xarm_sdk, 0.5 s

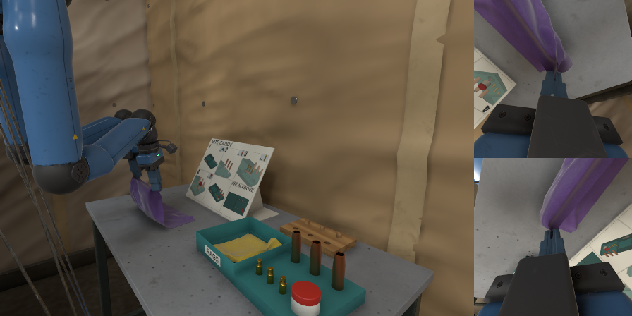R 383 -69 144, 15 -2 -99, 82 57 11, 2. L 422 145 143, 14 -3 -99, -56 82 -11, 3. Base. Camera -63 -849 399, 72 67 -18, 68 -73 0
right.set_servo_cartesian([382.6, -68.8, 144.3, 173.6, 5.8, 124.2])
right.set_gripper_position(21)
left.set_servo_cartesian([421.6, 145.3, 143.2, -173.8, 5.6, -144.9])
left.set_gripper_position(25)
base.move(0.0, 0.0, 0.0)

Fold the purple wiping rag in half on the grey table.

right.set_servo_cartesian([311.7, -57.2, 117.7, 176.4, 3.9, 124.4])
right.set_gripper_position(28)
left.set_servo_cartesian([351.1, 158.6, 117.3, -176.4, 3.8, -145.0])
left.set_gripper_position(30)
